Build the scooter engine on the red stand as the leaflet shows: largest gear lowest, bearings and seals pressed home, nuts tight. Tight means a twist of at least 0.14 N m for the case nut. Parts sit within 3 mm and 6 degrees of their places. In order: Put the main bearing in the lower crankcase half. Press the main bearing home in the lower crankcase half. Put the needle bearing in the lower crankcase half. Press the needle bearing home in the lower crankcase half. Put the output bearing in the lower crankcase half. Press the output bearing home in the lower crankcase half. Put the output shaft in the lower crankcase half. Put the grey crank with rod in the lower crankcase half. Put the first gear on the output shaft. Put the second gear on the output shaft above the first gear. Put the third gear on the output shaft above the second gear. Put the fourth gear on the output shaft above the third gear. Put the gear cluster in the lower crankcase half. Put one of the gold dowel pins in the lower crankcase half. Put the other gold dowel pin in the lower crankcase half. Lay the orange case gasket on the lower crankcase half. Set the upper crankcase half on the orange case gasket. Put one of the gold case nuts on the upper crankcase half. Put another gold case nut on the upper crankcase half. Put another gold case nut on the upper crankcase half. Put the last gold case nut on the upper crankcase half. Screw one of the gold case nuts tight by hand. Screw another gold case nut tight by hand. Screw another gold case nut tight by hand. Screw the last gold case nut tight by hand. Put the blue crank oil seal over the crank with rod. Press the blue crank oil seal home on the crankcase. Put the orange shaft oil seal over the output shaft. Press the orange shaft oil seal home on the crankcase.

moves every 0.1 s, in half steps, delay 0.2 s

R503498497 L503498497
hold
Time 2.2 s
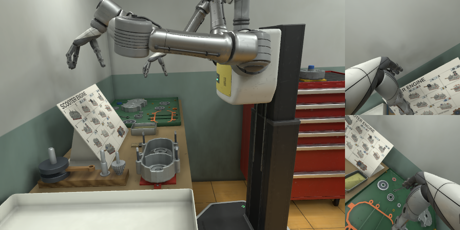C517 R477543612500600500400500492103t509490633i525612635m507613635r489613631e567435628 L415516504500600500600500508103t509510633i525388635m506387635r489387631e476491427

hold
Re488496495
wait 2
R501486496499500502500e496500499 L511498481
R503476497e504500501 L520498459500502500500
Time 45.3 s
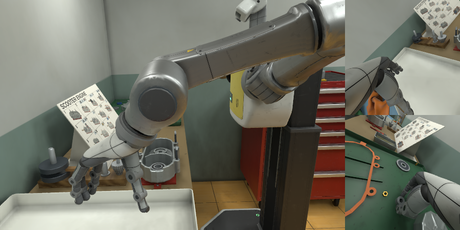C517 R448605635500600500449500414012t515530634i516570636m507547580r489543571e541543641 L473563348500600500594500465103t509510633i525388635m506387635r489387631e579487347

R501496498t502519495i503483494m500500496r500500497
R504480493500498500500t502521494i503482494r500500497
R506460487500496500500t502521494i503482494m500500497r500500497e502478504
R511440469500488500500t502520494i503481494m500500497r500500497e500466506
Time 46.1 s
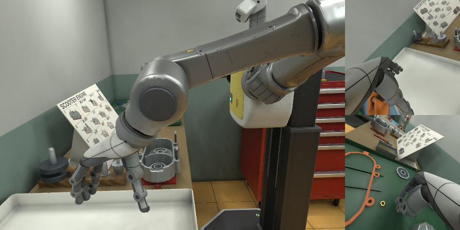C517 R449593627500600500457500409009t516533634i518568635m507548573r489544565e543535642 L473563348500600500594500465103t509510633i525388635m506387635r489387631e579488347

R526464400498484499500t502519494m500500497
R523480409498476499500t502519494m500501497r500501498
R519490421498468499500t502519494
R517496419498466499500e466512487
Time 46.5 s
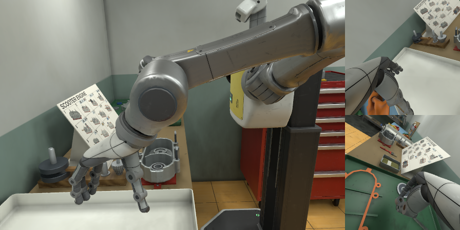C517 R454583607500600501469501405009t516533634i518568635m507548569r489545562e544532643 L473563348500600500594500465103t509510633i525388635m506387635r489387631e579488347

R521496412497468500500t503519494r500501499
R526498400497470500500
R527498393498472499500
R526498390500472500500
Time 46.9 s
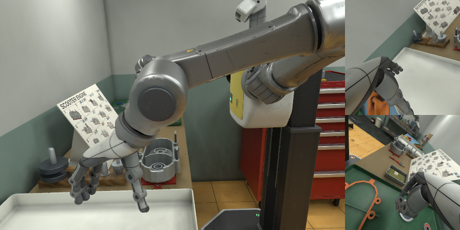C517 R458582590500600500492500400009t516533634i518568635m507549568r489546560e538535640 L473564348500600500594500465103t509510633i525388635m506387635r489387631e579488347

R526498390500474500500
R526500390498474499500e445518468
R526498390498474499500e444522464
R525498392497472500500e439524457
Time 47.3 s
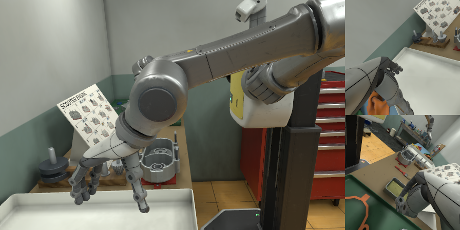C517 R463582566500600501512501401009t516533634i518568635m507549568r489546560e528539635 L473564348500600500594500465103t509510633i525388635m506387635r489387631e579488347

R527498393497472500500
R528500392498474499500
R528498392500474500500
R526498390499474502500
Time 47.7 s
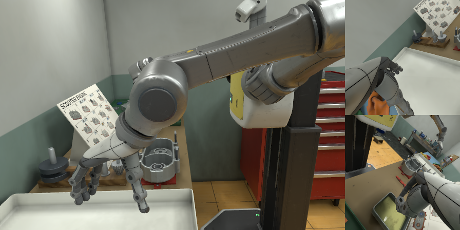C517 R467582546500600501530501405009t516533634i518568635m507549568r489546560e519543628 L473564348500600500594500465103t509510633i525388635m506387635r489387631e579488347

R525498392499474502500
R527498393498474499500
R527498393498472499500
R528500392497472500500
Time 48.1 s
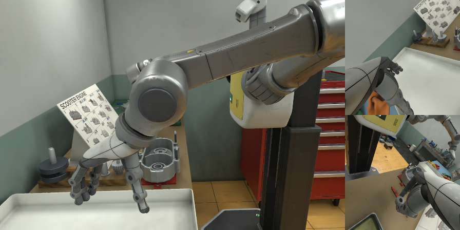C517 R473582520500600501550501413009t516533634i518568635m507549568r489546560e501548610 L473564347500600500594500465103t509510633i525388635m506387635r489387631e579488347

R528498392499474502500
R527498393499474502500
R527498393499474502500e454496391
R525498395497474500500t505519494i501480493
